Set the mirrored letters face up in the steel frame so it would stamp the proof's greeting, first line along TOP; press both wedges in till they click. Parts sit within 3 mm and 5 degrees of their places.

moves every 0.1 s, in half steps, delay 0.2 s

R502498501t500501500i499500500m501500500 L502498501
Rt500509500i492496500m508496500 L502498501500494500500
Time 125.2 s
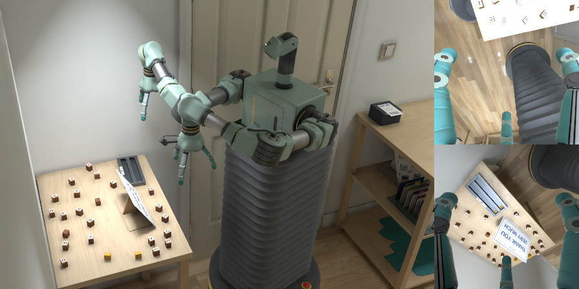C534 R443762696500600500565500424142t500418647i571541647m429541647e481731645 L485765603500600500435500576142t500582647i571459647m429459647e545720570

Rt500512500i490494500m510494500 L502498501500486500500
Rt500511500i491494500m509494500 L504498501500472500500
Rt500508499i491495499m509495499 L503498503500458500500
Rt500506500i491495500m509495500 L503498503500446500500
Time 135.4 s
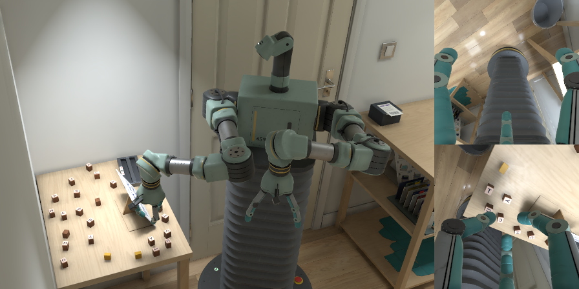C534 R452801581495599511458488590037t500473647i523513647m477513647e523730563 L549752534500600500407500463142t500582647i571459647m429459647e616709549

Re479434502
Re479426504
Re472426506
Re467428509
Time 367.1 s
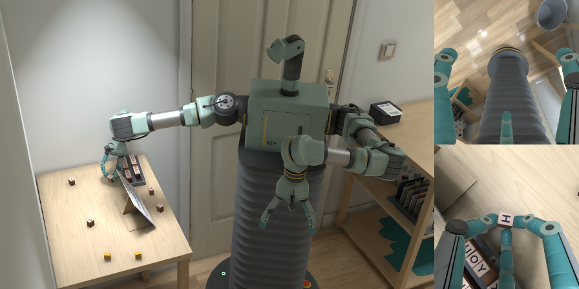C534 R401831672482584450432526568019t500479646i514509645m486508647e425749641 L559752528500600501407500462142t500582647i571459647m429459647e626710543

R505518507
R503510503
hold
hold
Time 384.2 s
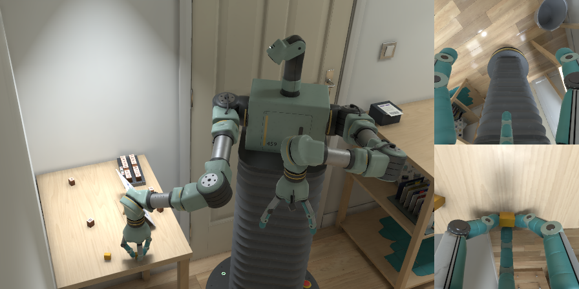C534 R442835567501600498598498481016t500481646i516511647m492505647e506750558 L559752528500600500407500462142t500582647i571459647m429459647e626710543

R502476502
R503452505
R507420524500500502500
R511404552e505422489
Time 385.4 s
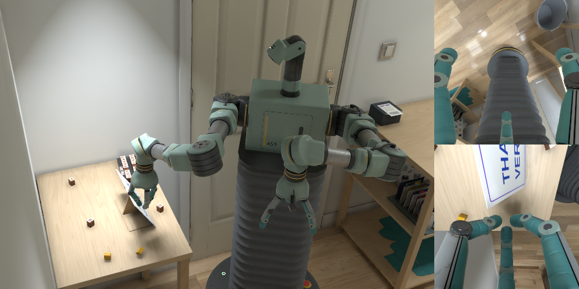C534 R445800601496600496598504482013t500483646i515507646m492505647e495719559 L559752529500600500407500462142t500582647i571459647m429459647e626710543

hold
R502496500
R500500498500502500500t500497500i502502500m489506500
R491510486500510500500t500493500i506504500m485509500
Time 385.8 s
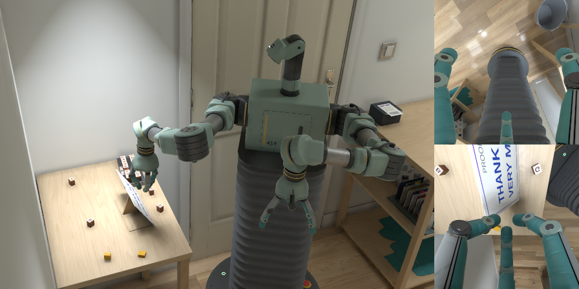C534 R444794610495600496598505482015t500481647i517509647m492505647e488712562 L559752529500600500407500462142t500582647i571459647m429459647e626709543

R477528464498522498500t500493500
R458548433500538498500
R444564410501548496500
R437574396501544496500m499500500
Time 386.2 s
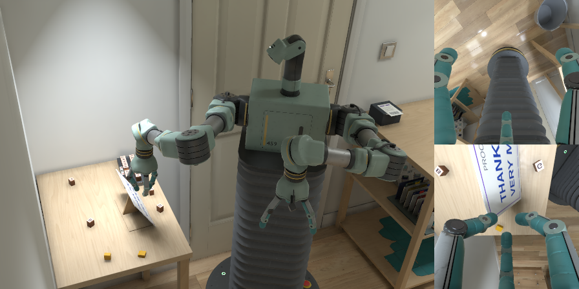C534 R442796608495600497597504477032t500475647i521512647m480512647e489715561 L559752529500600500407500462142t500582647i571459647m429459647e626709543

R436576393499532496500
R436576393498518498500e488584506
R433576395497508497500
R433574395
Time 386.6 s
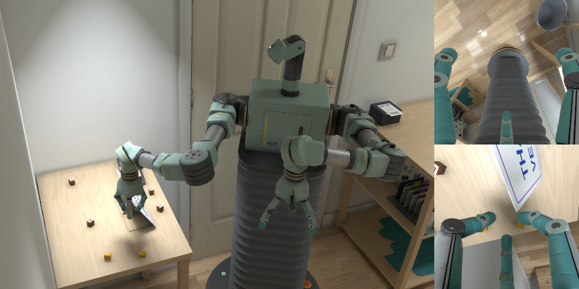C534 R431809590497600499588502453037t500473647i523513647m477513647e492732558 L559752528500600500407500462142t500582647i571459647m429459647e626709543

R438570402497500497500
R450556419
R466538443
R482516471
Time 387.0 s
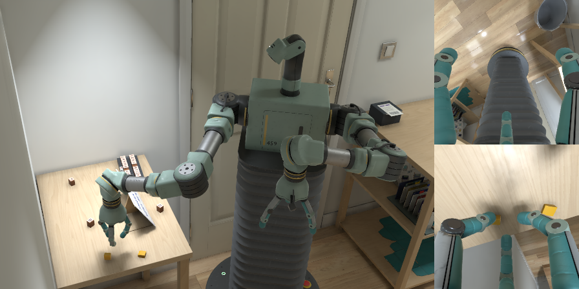C534 R420823572500600498587499450037t500473647i523513647m477513647e487745561 L559752529500600500407500462142t500582647i571459647m429459647e626709543

hold
hold
hold
hold
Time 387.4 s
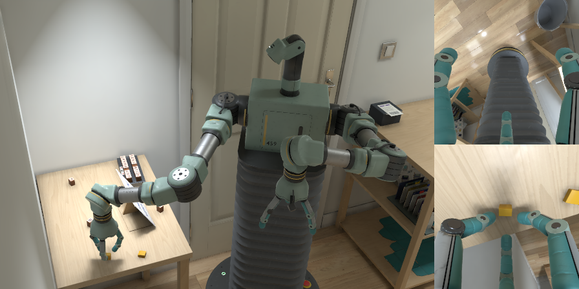C534 R415828564500600498587499450037t500473647i523513647m477513647e483750564 L559752528500600500407500462142t500582647i571459647m429459647e626709543

hold
hold
R500496502
hold
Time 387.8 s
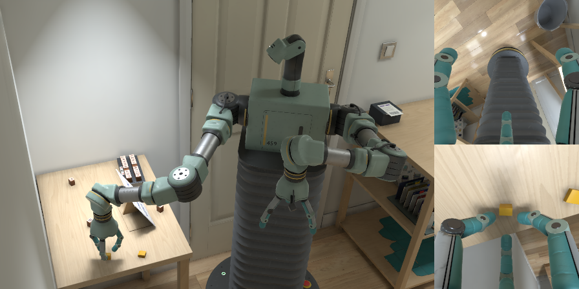C534 R415828564500600497587499450037t500473647i523513647m477513647e483750564 L559752528500600500407500462142t500582647i571459647m429459647e626709543

hold
hold
R502512500500506500500
R500526500500510500500
R500534500
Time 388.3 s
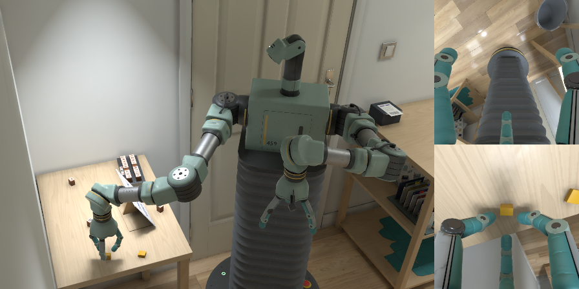C534 R415828564500600497587499450037t500473647i523513647m477513647e483750564 L559752529500600500407500462142t500582647i571459647m429459647e626709543

R500530502500504500500
R502518502
hold
hold
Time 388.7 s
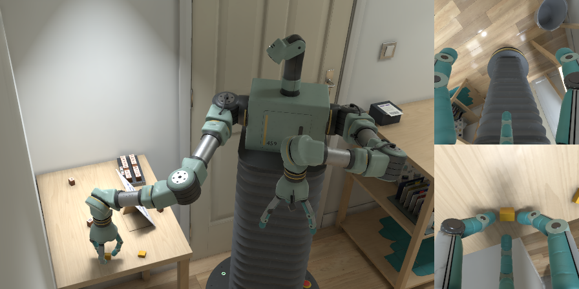C534 R414834564500600498584499446037t500473647i523513647m477513647e482755565 L559752528500600500407500462142t500582647i571459647m429459647e626709543

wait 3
R504496501
hold
hold
Rt500508500i494496500m509495501
hold
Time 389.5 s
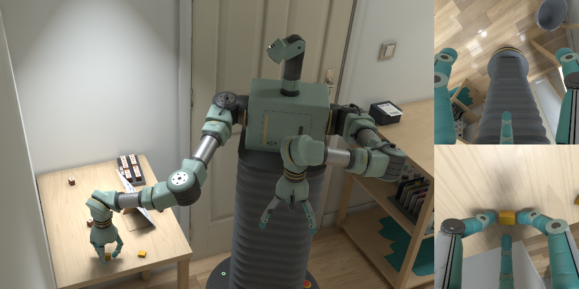C534 R414835564500600498584499446037t500473647i523513647m477513647e482756565 L559752528500600500407500462142t500582647i571459647m429459647e626709543

Rt500506500m510494500
Rm508496499
Rt500502499i496498499
Rt500503499i495497498
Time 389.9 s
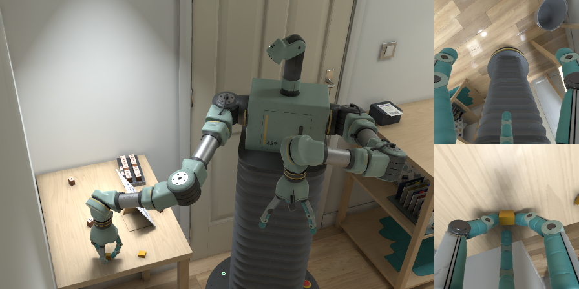C534 R414835564500600498584499446022t500480647i518511647m486508648e482756565 L559752528500600500407500462142t500582647i571459647m429459647e626709543

Rt500504498i494496497
Rt500505498i494495497
Ri495494497
Rt500505498i496493497
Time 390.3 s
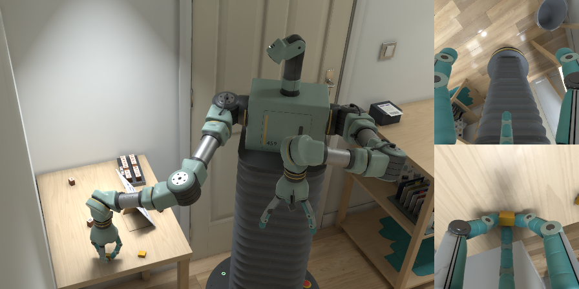C534 R414835564500600498584499446018t500480647i516511647m490506647e482756565 L559752528500600500407500462142t500582647i571459647m429459647e626709543

hold
hold
R502474500
R505450505
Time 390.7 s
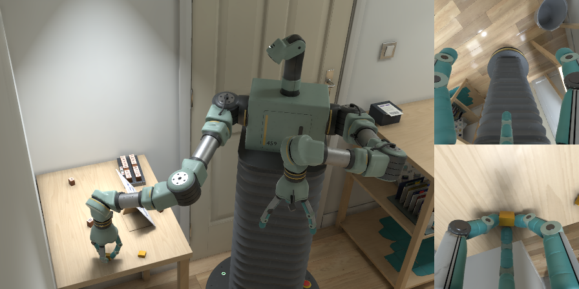C534 R414835564500600498584499446017t500481647i516510646m490506647e482756565 L559752528500600500407500462142t500582647i571459647m429459647e626709543

R514420521500498502500
R526404551502496502500e520426476
R540392589501492504500
R551390622501488504500
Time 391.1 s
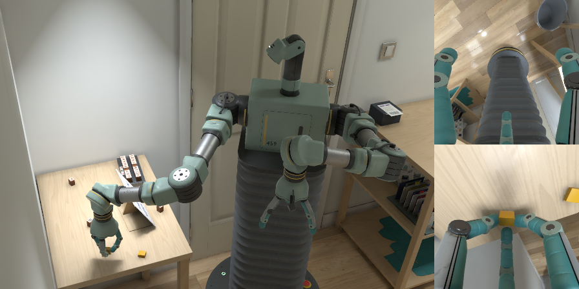C534 R415826565499600497585499447017t500481647i516510646m490506647e483751564 L559752528500600500407500462142t500582647i571459647m429459647e626709543

R554390643503486507500
R550390651503484507500
R542394651503484507500
R533402653503484505500e453390528
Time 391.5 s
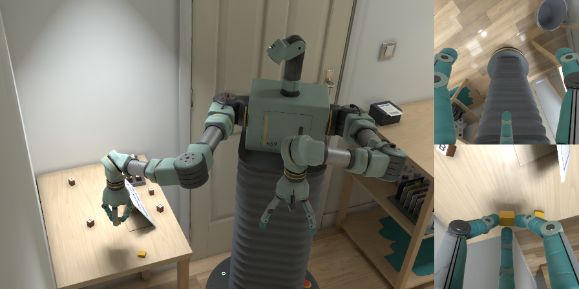C534 R423807586496600497588503453017t500481647i516510646m490506647e488734560 L559752528500600500407500462142t500582647i571459647m429459647e626709543

R523434653503486505500
R517466653503486507500
R508490656501484506500
R500502654501484506500
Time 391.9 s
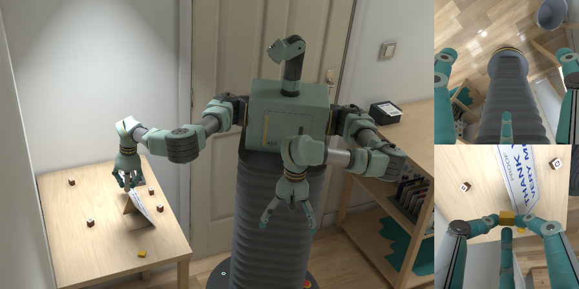C534 R429792612492600498592507461017t500481647i516510646m490506647e480715564 L559752529500600500407500462142t500582647i571459647m429459647e626709543

R490534654501484506500
R484572654500486508500
R476598654500486508500
R471606649500484508500
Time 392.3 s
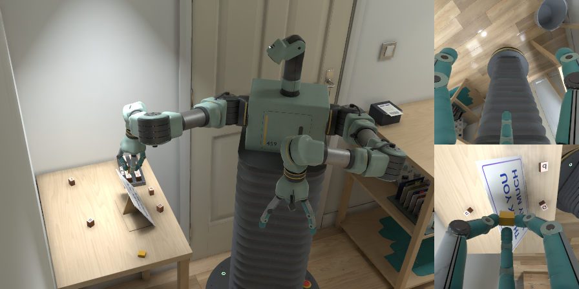C534 R428795639488599496595510470017t500481647i516510646m490506647e458710578 L559752529500600500407500462142t500582647i571459647m429459647e626709543

R472606625501484506500
R478600591501486506500
R489580551501488504500e465546564
R497558522502492502500
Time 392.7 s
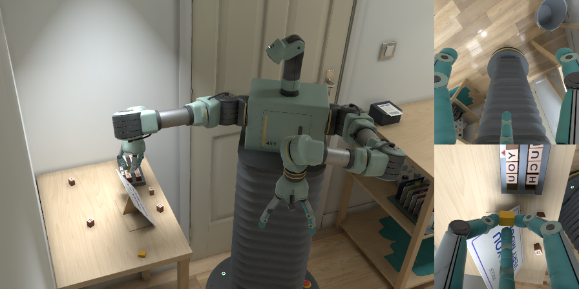C534 R422815664485599494597514479017t500481647i516510646m490506647e435723603 L558752529500600500407500462142t500582647i571459647m429459647e626710543

R501530504
hold
hold
hold
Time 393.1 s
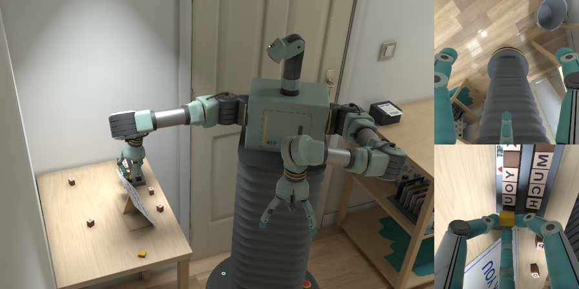C534 R421825668484599494598515484017t500481647i516510646m490506647e430730613 L559752528500600501407500462142t500582647i571459647m429459647e626709543

hold
R503510503500498502500
R503522505
R500524508500498502500
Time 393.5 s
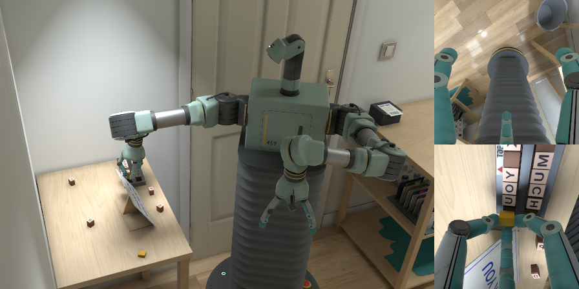C534 R421825668484599494597515484017t500481647i516510646m490506647e430730613 L559752529500600500407500462142t500582647i571459647m429459647e626709543

R498514510
R500510508
R503510505
R503508503
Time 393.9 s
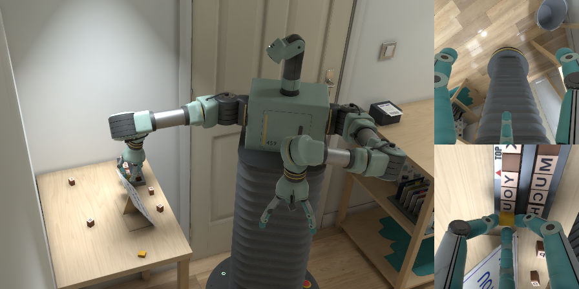C534 R421829669483598494598516485017t500481647i516510646m490506647e429732615 L559752529500600500407500462142t500582647i571459647m429459647e626709543

R503502503
R503500503501500496500
R502500502502500492500t500501500i502499501
R498502500505500485500i503498501
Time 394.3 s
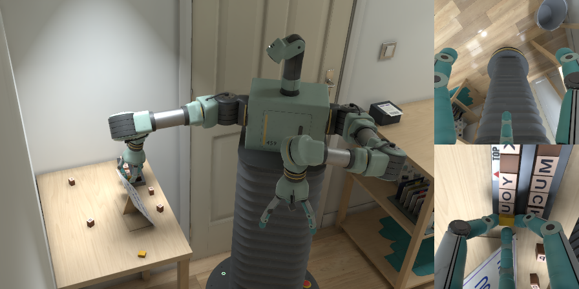C534 R421831669483598494598516485017t500481647i516510646m490506647e429733616 L559752528500600500407500462142t500582647i571459647m429459647e626709543

R496502499506500481500i504498502
R494504499506500481500t500504499i504497502
R496504499505500485500t500505498i504497501
Rt500506497i503497500
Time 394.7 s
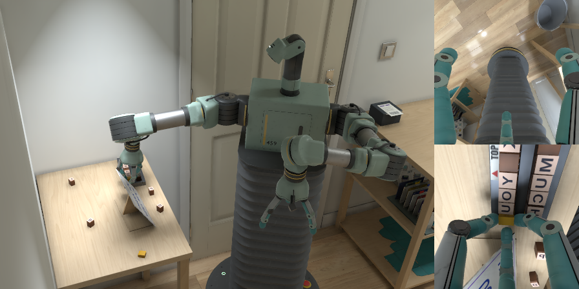C534 R421831669492600497599507485018t500479647i517510647m490506647e430733614 L559752528500600500407500462142t500582647i571459647m429459647e626709543

R500500502501500496500t500507497i502496499
R502500502t500506497i500496498
Ri499496497
Ri498495497
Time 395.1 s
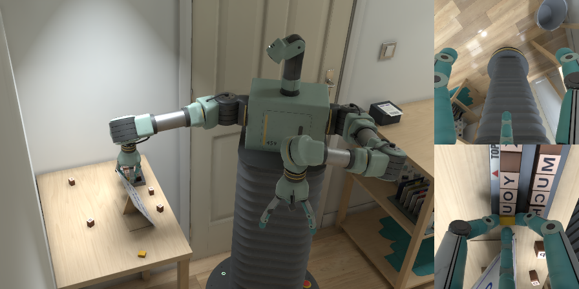C534 R420832669498600499599502485018t500482646i518510647m490506647e430734613 L559752528500600500407500462142t500582647i571459647m429459647e626709543

R502496502t500504499i496494498
Rt500503499i495493499
hold
hold
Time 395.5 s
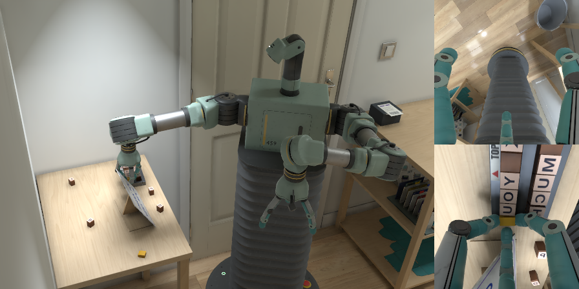C534 R420832669498600499599502485018t500482646i518510646m490506647e430734613 L559752528500600500407500462142t500582647i571459647m429459647e626709543

R502498500
hold
R502500500
hold
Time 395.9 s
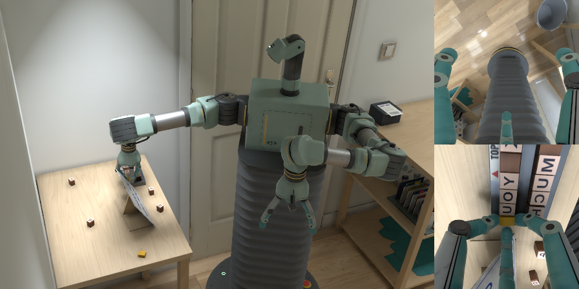C534 R420832669498600499599502485018t500481647i517510647m490506647e430734613 L559752528500600500407500462142t500582647i571459647m429459647e626709543

hold
R502500498
hold
R502502498
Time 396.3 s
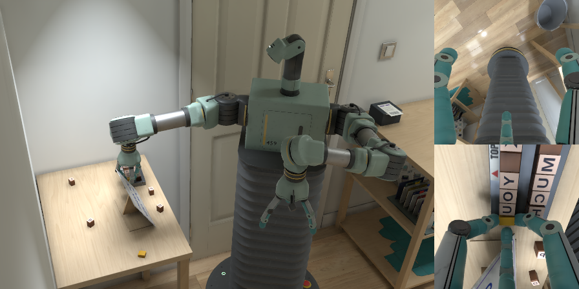C534 R420832669498600499599502485018t500481647i517510647m490506647e430734613 L559752528500600500407500462142t500582647i571459647m429459647e626709543

hold
hold
Rt500501500i500500499
hold
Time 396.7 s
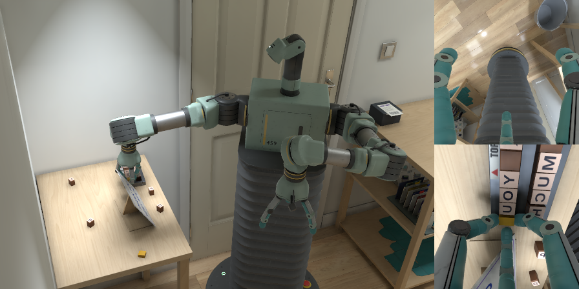C534 R420832669498600499599502485017t500480647i516510647m490506647e430734612 L559752528500600500407500462142t500582647i571459647m429459647e626709543

Rt500502499
Rt500504499i501499500
Rt500505498i501498500
Rt500494499i503500500
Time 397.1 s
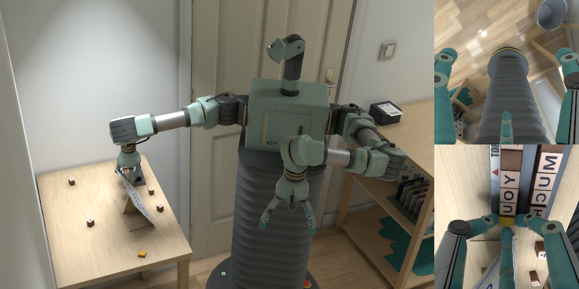C534 R420832668498600499599502485018t500480647i517510646m490506647e430734612 L559752528500600500407500462142t500582647i571459647m429459647e626709543

Rt500487498i504501500
Rt500487497i504502500
Rt500492500i505504501
Rt500501502i505505502
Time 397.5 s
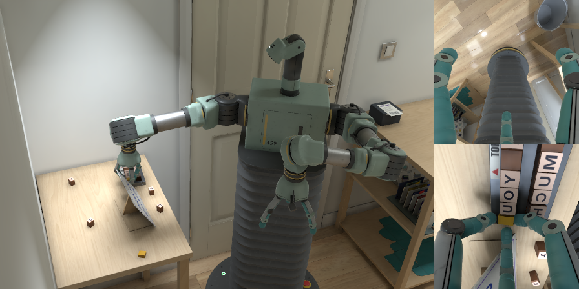C534 R420832668498600499599502485024t500472646i518510645m490506647e430734612 L559752528500600500407500462142t500582647i571459647m429459647e626709543

Rt500504502i505506503
Rt500505501i505507504
Ri505508504
R503500503i505508504
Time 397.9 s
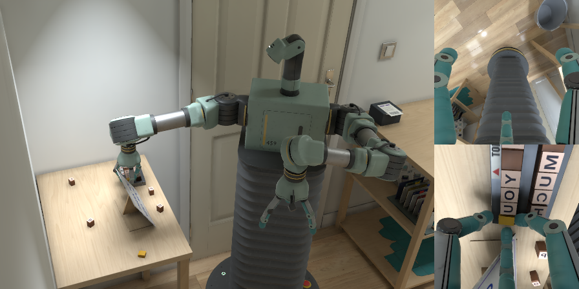C534 R420832668498600499599502485026t500470647i518511646m490506647e430734612 L559752528500600500407500462142t500582647i571459647m429459647e626709543

hold
Ri505507502
Ri505507501
Ri505506500
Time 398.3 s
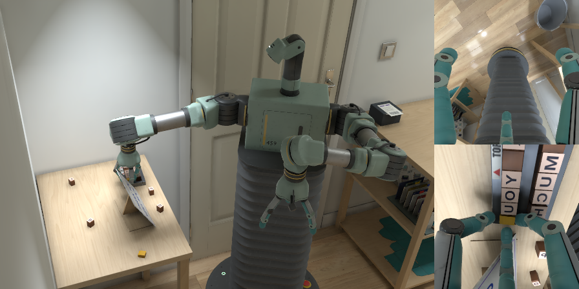C534 R420832668498600499599502485024t500472647i518512647m490506647e430734612 L559752528500600500407500462142t500582647i571459647m429459647e626709543

Ri506506499
Ri506505499
R505496503
R505490503i506503503
R505480503i504501504
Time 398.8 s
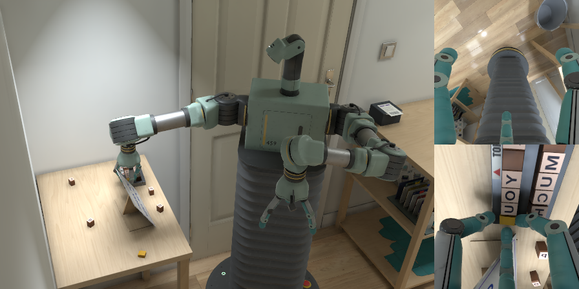C534 R420832668498600499599502485025t500472647i518512644m490506647e430734612 L559752528500600500407500462142t500582647i571459647m429459647e626709543

R503472503i499496503
Ri496493502
R502482500i496496500
R500460500t500501500i498500499
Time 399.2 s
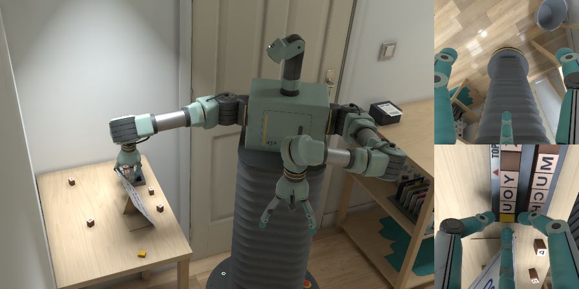C534 R420830669498600499599502485028t500472647i522514648m490506647e431733612 L559752529500600500407500462142t500582647i571459647m429459647e626709543

R500426500i500502499
R502402500i501502499
R504398501
R503414503
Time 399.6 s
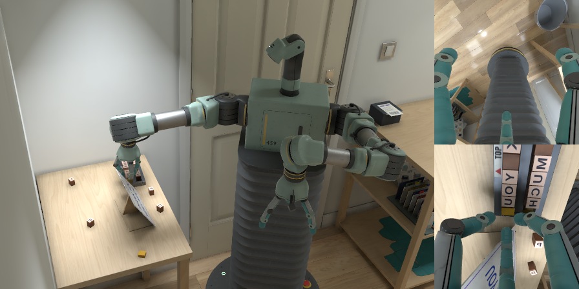C534 R420823668498600499599502485024t500473647i518511647m490506647e431730610 L558752529500600500407500462142t500582647i571459647m429459647e626709543

R502436502
R502466502
R502484502
hold
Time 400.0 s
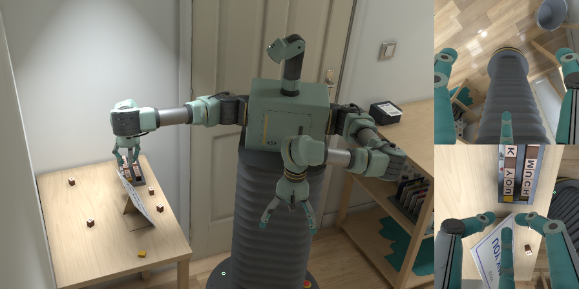C534 R420808668498600499599502485025t500473647i519512647m490506647e433722607 L559752528500600500407500462142t500582647i571459647m429459647e626709543

hold
hold
hold
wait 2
R502500502
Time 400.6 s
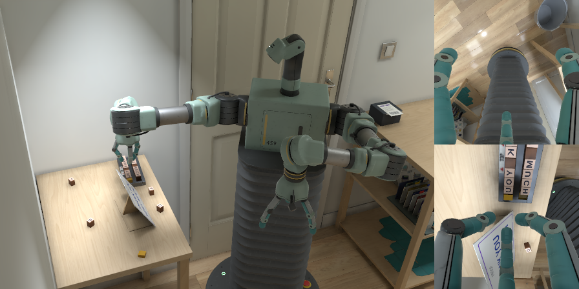C534 R420806668498600499599502485025t500473647i519512647m490506647e434721606 L559752528500600500407500462142t500582647i571459647m429459647e626709543

hold
hold
hold
B500501501
B498505510
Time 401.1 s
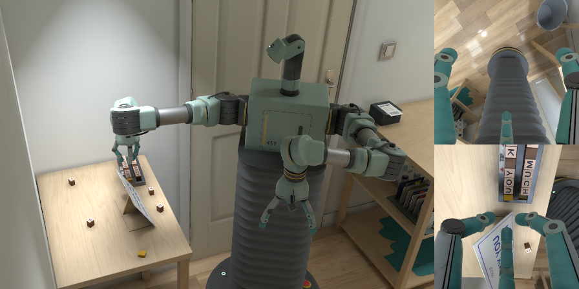C534 R420807668498600499599502485025t500473647i519512647m490506647e434721606 L559752528500600500407500462142t500582647i571459647m429459647e626709543

B495512527
R508494502500500500500 B491520546
B488527558
B486530563
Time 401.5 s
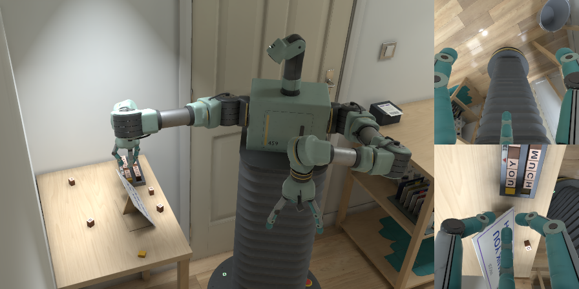C534 R421808662498600499599501490025t500473647i519512647m490506647e437721603 L566752529501600500409501458142t500582647i571459647m429459647e632709546

B487528560
B489522549
B493514532
R487506500
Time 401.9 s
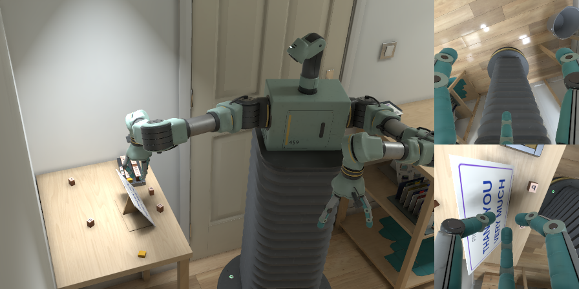C534 R436806641498600498600502507025t500473647i519512647m490506647e459721585 L602752535499600500418499443142t500582647i571459647m429459647e661709562

hold
hold
hold
hold
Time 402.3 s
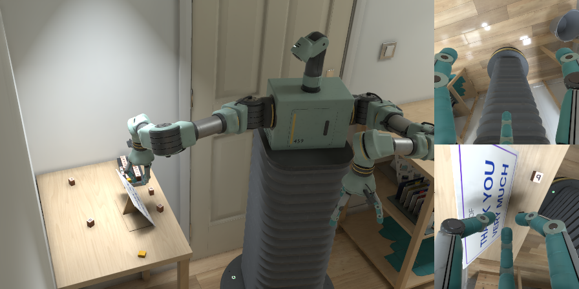C534 R437807637499600499599502511025t500473647i519512647m490506647e466721580 L606752537500600500420500440142t500582647i571459647m429459647e668709568

hold
hold
hold
hold
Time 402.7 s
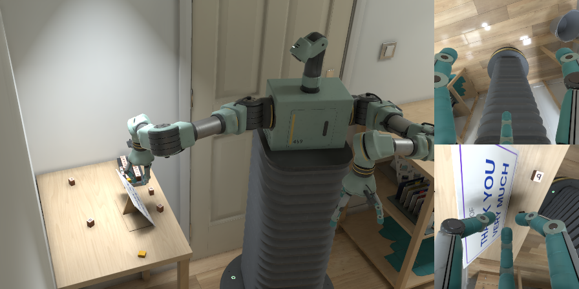C534 R438806637498600498599502511025t500473647i519512647m490506647e466721580 L608752536500600500420500440142t500582647i571459647m429459647e669709568

hold
hold
hold
R516502486505484498500t500501500i503501500m488507500
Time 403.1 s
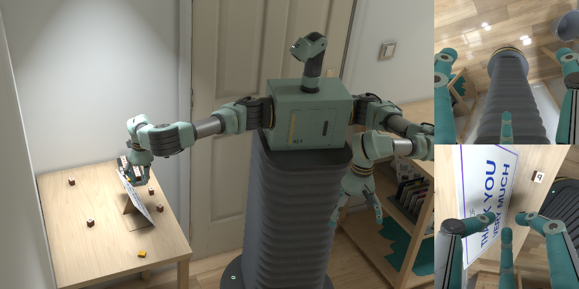C534 R437807637499600498599501511025t500473647i519512647m490506647e466721580 L607752536500600500420500440142t500582647i571459647m429459647e668709568

R530510464513466496500
R551524427526436493500t500501500
R562534402538414492500
R565540383545398496500
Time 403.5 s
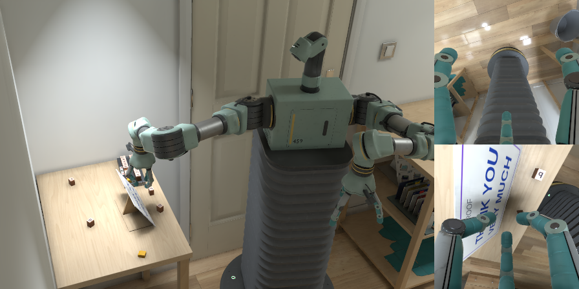C534 R440808633500600503597499523033t500474647i522512647m481511647e469721577 L607752537500600500420500440142t500582647i571459647m429459647e668709568

R558542379546394503500
R545542379543394513500
R531542379542394519500
R516544378537394528500
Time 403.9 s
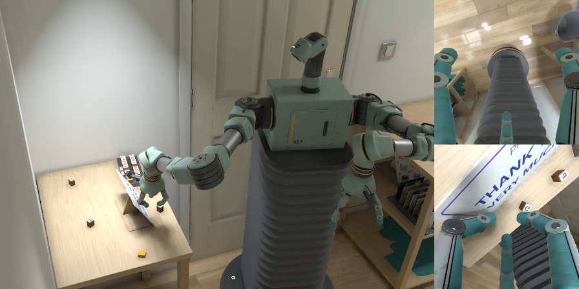C534 R450815613491596528567485573035t500474647i522513647m478513647e499731556 L607752536500600501420500440142t500582647i571459647m429459647e668709568

R501544377531394532500
R486536375523394539500e665628542
R472528380517396540500e630634563
R470528401508414536500e589630571
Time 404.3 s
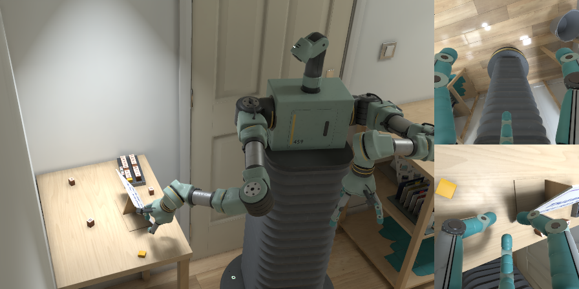C534 R451823591456584531514472595035t500474647i522513647m478513647e538751551 L607752536500600500420500440142t500582647i571459647m429459647e668709568

R472532427504436527500e550616569
R481524459499462515500e521576547
R490510481498482508500
hold
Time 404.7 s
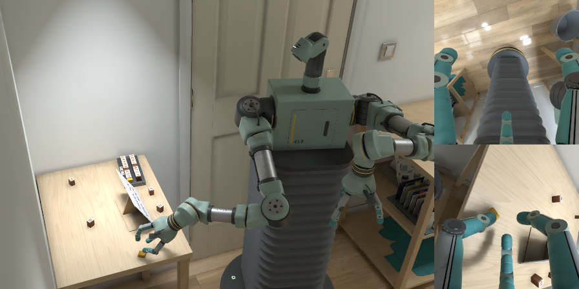C534 R446829573430571508473464589035t500474647i522513647m478513647e555774562 L607752536500600500420500440142t500582647i571459647m429459647e668709568

hold
L501498503
hold
hold
R498496504
